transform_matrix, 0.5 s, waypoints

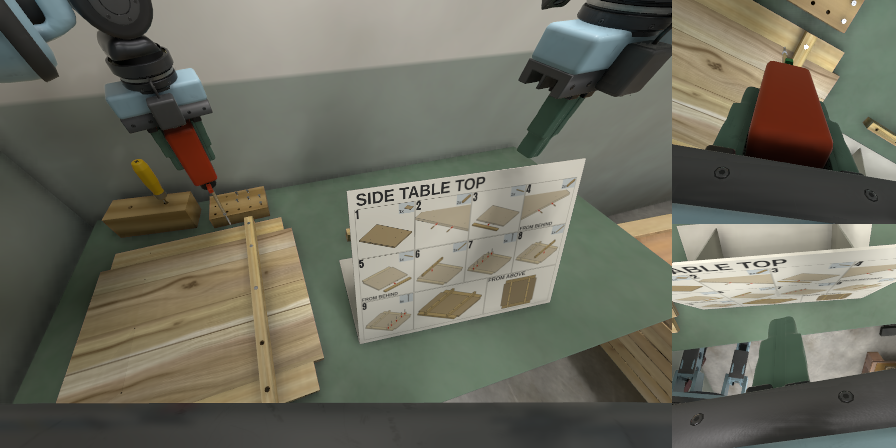R 463 -246 344, 1 0 -100, 34 -94 0, 0. L 550 244 268, 5 2 -100, 51 -86 1, 42. Base. Head 0 50. Camera 191 0 515, 64 0 -77, 0 -100 0
right matrix: 0.939 0.345 0.010 0.463 0.345 -0.939 -0.001 -0.246 0.009 0.005 -1.000 0.344; gripper: 0.000
left matrix: 0.856 0.514 0.050 0.550 0.514 -0.857 0.015 0.244 0.051 0.012 -0.999 0.268; gripper: 0.042
base: 0.000 0.000 0.000
head: -0.001 0.873

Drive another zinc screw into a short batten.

right matrix: 0.939 0.345 0.010 0.463 0.345 -0.939 -0.002 -0.246 0.009 0.005 -1.000 0.344
left matrix: 0.637 0.770 0.015 0.385 0.771 -0.637 0.001 0.162 0.011 0.011 -1.000 0.274; gripper: 0.032
head: 0.000 0.873
